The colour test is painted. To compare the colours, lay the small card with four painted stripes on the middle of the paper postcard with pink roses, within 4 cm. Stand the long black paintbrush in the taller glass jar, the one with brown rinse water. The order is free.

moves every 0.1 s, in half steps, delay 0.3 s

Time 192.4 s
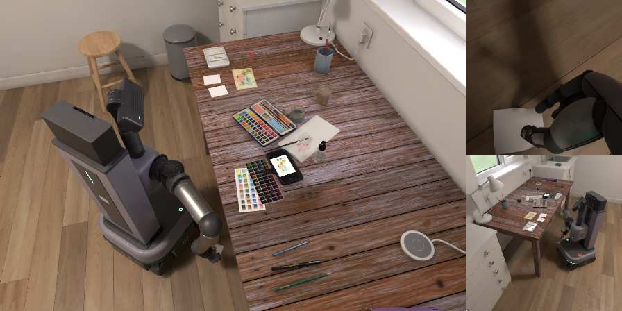C552 R470893405510575565543556429011t513523604i513556606m505537563r491534555e471777384

R485500492504538505500e486504493
hold
hold
R500498500500502500500
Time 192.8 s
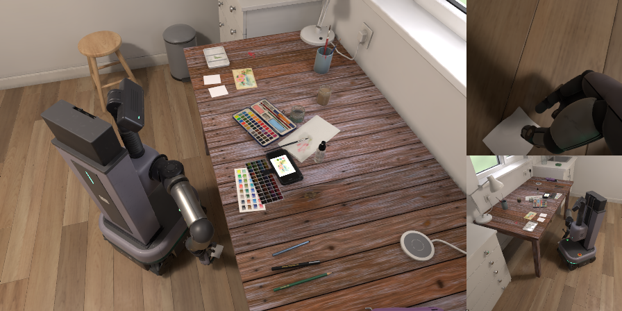C552 R466893401541572556494563423011t513523604i513556606m505537563r491534555e464777379

hold
hold
R501512502
R501526504
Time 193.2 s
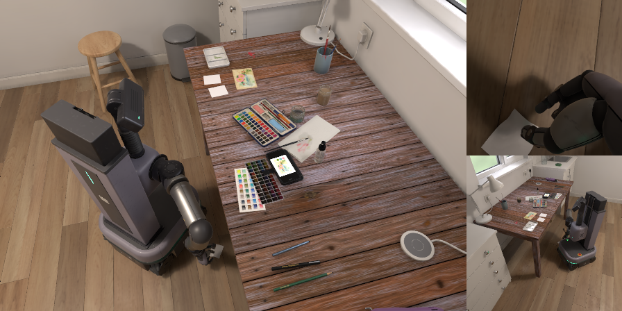C552 R465893400547572552484564425011t513523604i513556606m505537563r491534555e463778379

R502538506
R501544507
R502542506
R501536504
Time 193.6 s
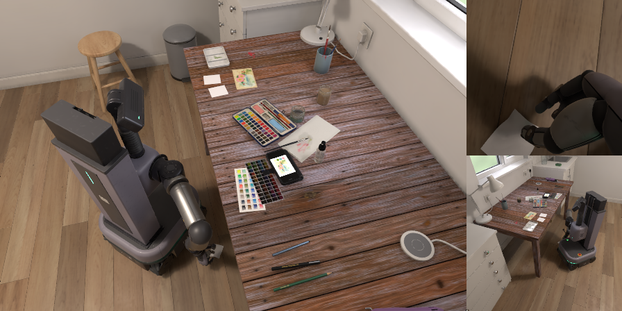C552 R465895401547572552484564425011t513523604i513556606m505537563r491534555e463779379

R500524503
hold
hold
hold
